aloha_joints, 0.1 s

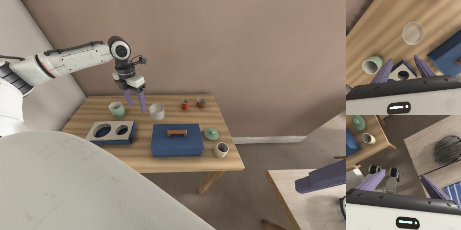R joints 111 60 -87 127 -68 100 -110, 330 -230 217, 0 0 -100, 0 -100 0, 128. L joints 85 78 -80 107 90 -95 29, 406 412 114, 0 0 -100, 0 -100 0, 77. Torso joints 266. Base. Head 31 46. Camera 138 42 496, 59 36 -73, 52 -85 0
[1.477, 1.358, -1.395, 1.867, 1.578, -1.654, 0.507, 0.60, 1.940, 1.044, -1.513, 2.220, -1.190, 1.751, -1.924, 1.00, 0.266, 0.000, 0.000, 0.000, 0.549, 0.811]

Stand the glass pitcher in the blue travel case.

[1.474, 1.331, -1.395, 1.846, 1.572, -1.654, 0.513, 0.82, 1.939, 1.044, -1.514, 2.219, -1.191, 1.751, -1.926, 1.00, 0.266, 0.000, 0.000, 0.000, 0.548, 0.811]
